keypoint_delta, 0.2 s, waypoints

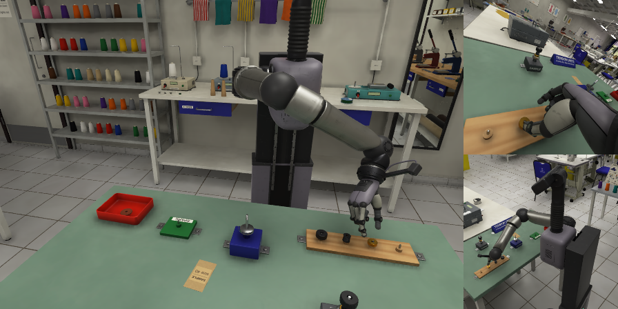R 329 437 534, 19 91 -36, -85 -3 -53, 27, tips 13 12 105, 13 66 105, 5 37 62, -8 34 55. Base. Camera 501, 0 42 91, 100 0 0

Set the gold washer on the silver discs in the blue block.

R511528499505501507499501500t500500500i500501500m501500500r500500500 B500500500
